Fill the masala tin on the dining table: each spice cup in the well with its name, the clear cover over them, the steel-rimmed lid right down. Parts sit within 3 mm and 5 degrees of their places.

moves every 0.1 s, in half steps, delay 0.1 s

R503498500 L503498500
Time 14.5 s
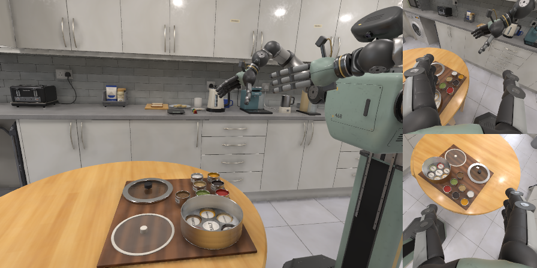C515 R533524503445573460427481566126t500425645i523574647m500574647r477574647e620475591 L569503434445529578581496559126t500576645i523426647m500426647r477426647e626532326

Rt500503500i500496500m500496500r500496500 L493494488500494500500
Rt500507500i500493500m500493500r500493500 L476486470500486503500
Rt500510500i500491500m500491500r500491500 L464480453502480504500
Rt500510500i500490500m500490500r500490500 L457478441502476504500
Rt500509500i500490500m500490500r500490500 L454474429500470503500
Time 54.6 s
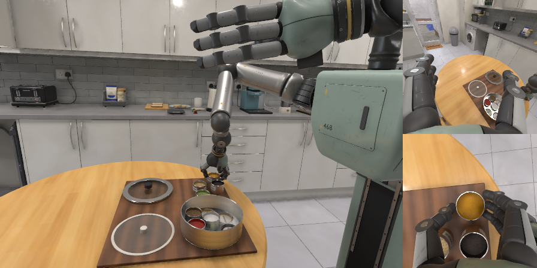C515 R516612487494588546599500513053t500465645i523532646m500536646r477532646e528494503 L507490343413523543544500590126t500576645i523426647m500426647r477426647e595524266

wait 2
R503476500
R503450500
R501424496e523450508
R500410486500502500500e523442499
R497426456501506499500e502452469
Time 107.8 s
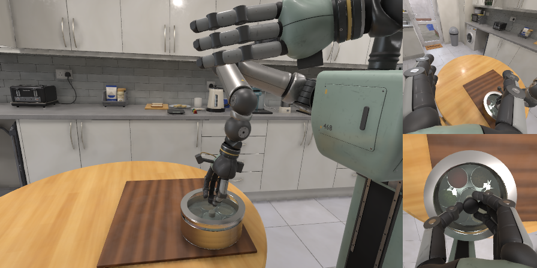C515 R511594407475597500479495598027t500479645i523513645m500523648r477513645e519490471 L507490343413523543544500590126t500576645i523426647m500426647r477426647e595524266

Rt500510497
Rt500511497i500499500m500485496r500499500
R502498504t500511496m500485495
hold
Rt500510497
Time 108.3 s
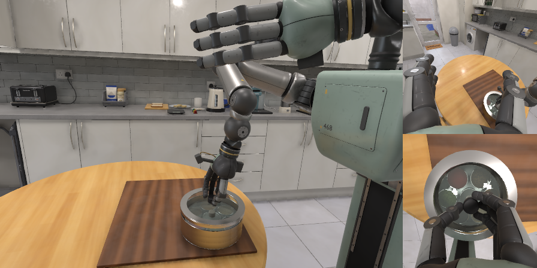C515 R511594408475597500479495598026t500479645i523513645m500523648r477513645e519490472 L507490343413523543544500590126t500576645i523426647m500426647r477426647e595524266

Rt500509497m500486496
hold
R500506500t500508497i500501500r500501500e500500492
R501518499
R501526499m500485495
R503526500
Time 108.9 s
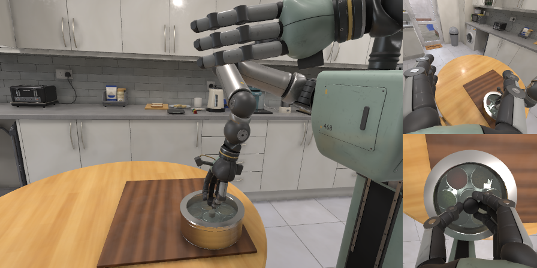C515 R510597407475597500479495598027t500479645i523513645m500524648r477513645e519490470 L507490343413523543544500590126t500576645i523426647m500426647r477426647e595524266

R501518501t500509497i500499500r500499500
Rt500510497m500484495
Rt500510497
hold
R502502504
Rt500505499m500491498
Rt500499500m500499500
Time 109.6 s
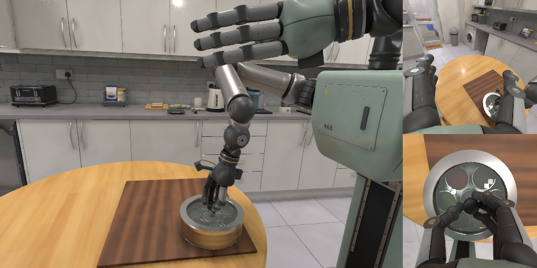C515 R510600407475597500479495598026t500480645i523512645m500524648r477512645e518493469 L507490343413523543544500590126t500576645i523426647m500426647r477426647e595524266

R502500504i500501500m500501500r500501500
Rt500499500
R503498503t500499500i500502500m500501500r500502500
R503496503t500499500i500502500r500502500
R501484501t500495499i500506500m500505499r500506500
R501464501t500492500i500512501m500506499r500512501
R500440503497500506500t500498500i500507501m500500499r500507501
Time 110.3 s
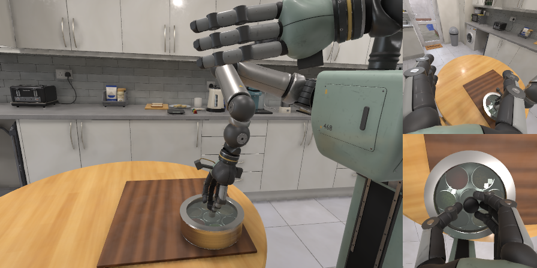C515 R510598407475597500479495598035t500476645i523517645m500528648r477517645e518492470 L507490343413523543544500590126t500576645i523426647m500426647r477426647e595524266

R499422501495500514500t500497500i500508501m500501499r500507501
R496418502494500524500t500495500i500508501m500503500r500508501e522444509
R497430500492500529500t500491500i500511501m500508500r500511501e528434496
R494438500490500531500t500489500i500512500m500510500r500512500e532432489
R494442500490500534500t500488500i500512500m500511500r500512500
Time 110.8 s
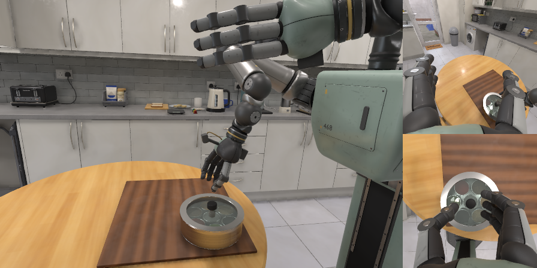C515 R509578407457590495480496598048t500468645i523531647m500534647r477531647e524478472 L507490343413523543544500590126t500576645i523426647m500426647r477426647e595524266

R494444500490498534500t500487500i500512500m500511500r500512500e525454485
R494446500490498531500i500509500m500509500r500510500e532448478
R496452502491500527500i500506500m500504500r500506500e532450475
R496462502494500521500e522468479
R499478501496500513500
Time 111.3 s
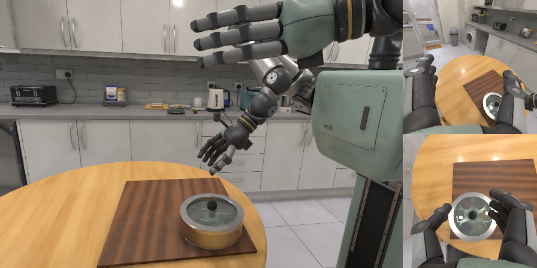C515 R506564406434574486480500598074t500454645i523545647m500546647r477545647e532463467 L507490343413523543544500590126t500576645i523426647m500426647r477426647e595524266

hold
R500498503
hold
hold
hold
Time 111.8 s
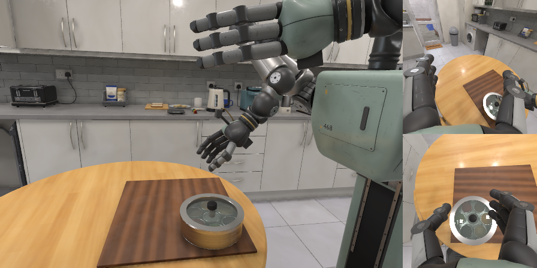C515 R506562406431571486480500598075t500453645i523545647m500546647r477545647e534461466 L507490343413523543544500590126t500576645i523426647m500426647r477426647e595524266

hold
R503500503
hold
hold
hold
